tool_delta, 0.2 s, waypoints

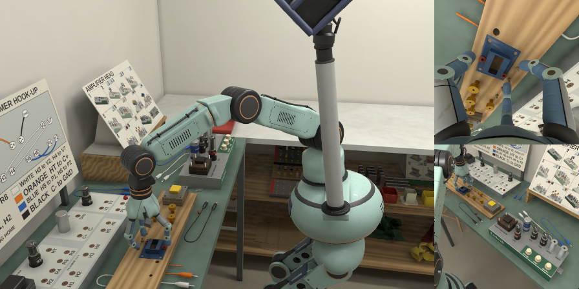R -216 751 970, 0 100 0, -98 0 20, 72, tips 0 -66 147, 28 17 147, -28 17 148. Base. Camera 1668, -1 42 91, 100 1 0

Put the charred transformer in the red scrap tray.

R488498457500500500537t500495501i521512499m478512499 B500500500
